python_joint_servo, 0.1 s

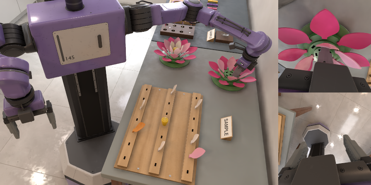R joints 152 48 41 119 -28 -92 77, 420 -214 233, 0 0 -100, 0 -100 0, 94. L joints 115 111 62 83 -56 -121 42, 247 673 44, -21 -10 -97, 44 -90 0, 0. Torso joints 697. Base. Camera 958 -94 840, -66 25 -70, 35 94 1
right.servo_j([2.647, 0.836, 0.717, 2.073, -0.490, -1.609, 1.346])
right.gripper.move(0.094)
left.servo_j([2.002, 1.942, 1.089, 1.455, -0.985, -2.117, 0.740])
left.gripper.move(0.000)
torso.move(0.697)
base.move(0.000, 0.000, 0.000)

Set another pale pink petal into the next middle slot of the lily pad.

right.servo_j([2.651, 0.840, 0.716, 2.075, -0.489, -1.612, 1.346])
left.servo_j([1.972, 1.952, 1.172, 1.481, -0.927, -2.210, 0.801])
